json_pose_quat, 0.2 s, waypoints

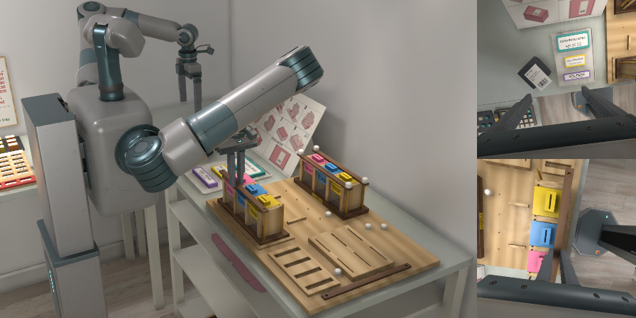R 426 20 152, 0 0 -100, -100 -1 0, 17. L 455 445 269, 0 0 -100, 0 -100 0, 128. Base. Camera -306 -1423 1040, 41 80 -45, 89 -46 -1
{"right": {"position": [0.426, 0.020, 0.152], "rotation": [0.000, 0.709, -0.705, 0.000], "gripper": 0.017}, "left": {"position": [0.455, 0.445, 0.269], "rotation": [0.001, 1.000, 0.000, -0.001], "gripper": 0.128}, "base": [0.000, 0.000, 0.000]}

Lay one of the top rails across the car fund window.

{"right": {"position": [0.426, 0.020, 0.142], "gripper": 0.000}, "left": {"rotation": [0.000, 1.000, 0.000, 0.000]}}
